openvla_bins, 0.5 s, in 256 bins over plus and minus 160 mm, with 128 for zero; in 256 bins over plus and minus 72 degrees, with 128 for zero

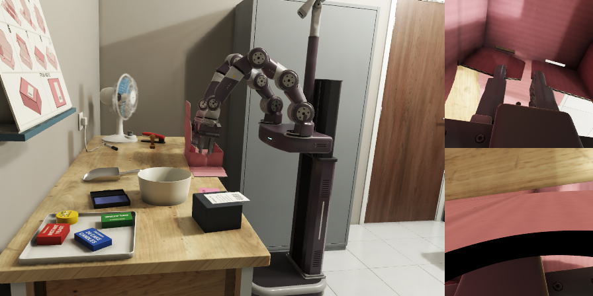R -151 -6 1805, -28 96 -4, -23 -3 97, 0. L -80 14 1600, -18 97 17, 95 13 27, 31. Base. Camera 1281, 6 -98 -20

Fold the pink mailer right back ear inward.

112 133 97 140 128 132 1 128 128 128 128 128 128 86 128 128 128
